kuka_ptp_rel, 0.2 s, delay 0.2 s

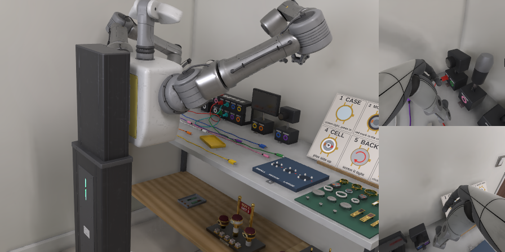R joints 120 73 -90 105 -102 72 -62, 645 -176 396, 41 41 -81, 71 -70 0, 22, tips 15 24 122, 17 77 124, 7 47 80, -11 44 71. L joints 101 85 -120 93 -126 52 -41, 672 559 123, 54 -8 -84, -17 -98 -2, 22, tips 15 -24 122, 17 -78 123, 7 -47 80, -11 -44 71. Torso joints 636. Base. Camera -720 -1198 655, 60 73 -32, 78 -62 6

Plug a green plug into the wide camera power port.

R: GRIP(22.2)
L: PTP_REL {A1 1.89, A2 -1.40, A3 0.13, A4 5.19, A5 -1.54, A6 1.78, A7 2.34}
L: GRIP(22.1)
